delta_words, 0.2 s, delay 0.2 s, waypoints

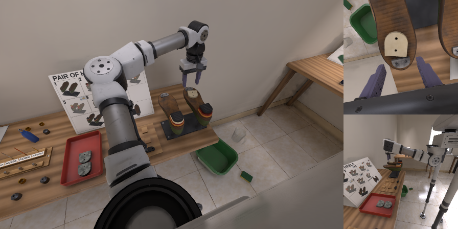R 94 406 547, -1 100 -1, -94 -1 -35, 58. Base. Camera 608, 0 76 64, 100 0 0

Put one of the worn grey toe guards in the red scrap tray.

R left 3 down 7 away 9 tipaway 0 B500500500
